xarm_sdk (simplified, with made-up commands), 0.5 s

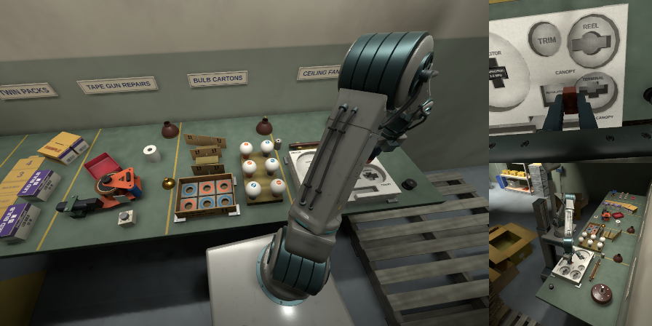R 334 -414 135, 1 1 -100, -11 -99 -1, 18. Base. Camera -3 133 668, 60 -13 -79, -22 -98 0
arm.set_servo_cartesian([334.1, -414.0, 135.4, -179.3, -0.4, -6.4])
arm.set_gripper_position(140)
base.move(0.0, 0.0, 0.0)

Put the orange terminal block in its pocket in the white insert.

arm.set_servo_cartesian([302.8, -460.0, 98.0, -179.7, -0.3, -5.9])
arm.set_gripper_position(120)
